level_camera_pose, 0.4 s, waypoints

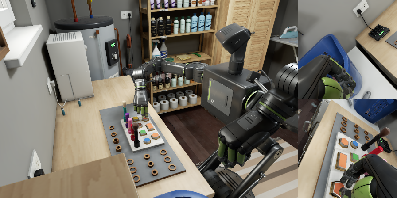R -42 612 908, 0 100 0, 4 0 -100, 6, tips 15 36 125, 24 57 125, 6 56 125, -10 41 66, -21 39 60. L 182 369 345, 0 100 -1, 97 0 23, 0, tips 15 -41 123, 24 -49 125, 6 -50 125, -10 -41 61, -22 -40 55. Camera 674, -2 49 87, 100 3 0
R489653477500600500504500400006t500500500i500500500m500500500r500500500l500500500 L546592336500600499597500523000t500500500i500500500m500500500r500500500l500500500

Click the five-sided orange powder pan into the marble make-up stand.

R489658477500600500504500400000t500508499i500494500m500496500l501500500 L545592336t501498499i499501499m500501499l500499500
